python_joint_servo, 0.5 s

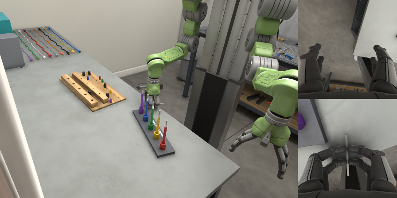R joints -1 -47 37 99 145 109 -89, 270 -193 -2, 0 0 -100, -56 -83 0, 1, tips 18 -9 130, 18 8 130, -18 8 130, -18 -9 130. L joints 26 -16 72 55 122 145 -174, 452 376 176, 0 0 -100, 0 -100 0, 126, tips 18 74 147, 18 -74 147, -18 -74 147, -18 74 147. Torso joints 839. Base. Camera 1054 394 670, -67 -51 -54, -65 76 8
right.servo_j([-0.025, -0.815, 0.644, 1.732, 2.530, 1.900, -1.560])
right.gripper.move(0.001)
right.move_thumb(0.018, -0.009, 0.130)
right.move_index(0.018, 0.008, 0.130)
right.move_middle(-0.018, 0.008, 0.130)
right.move_ring(-0.018, -0.009, 0.130)
left.servo_j([0.448, -0.275, 1.259, 0.961, 2.129, 2.534, -3.030])
left.gripper.move(0.126)
left.move_thumb(0.018, 0.074, 0.147)
left.move_index(0.018, -0.074, 0.147)
left.move_middle(-0.018, -0.074, 0.147)
left.move_ring(-0.018, 0.074, 0.147)
torso.move(0.839)
base.move(0.000, 0.000, 0.000)

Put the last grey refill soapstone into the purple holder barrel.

right.servo_j([-0.026, -0.833, 0.670, 1.753, 2.509, 1.943, -1.581])
right.move_thumb(0.018, -0.005, 0.128)
right.move_index(0.018, 0.000, 0.125)
right.move_middle(-0.018, -0.001, 0.124)
right.move_ring(-0.018, 0.001, 0.125)
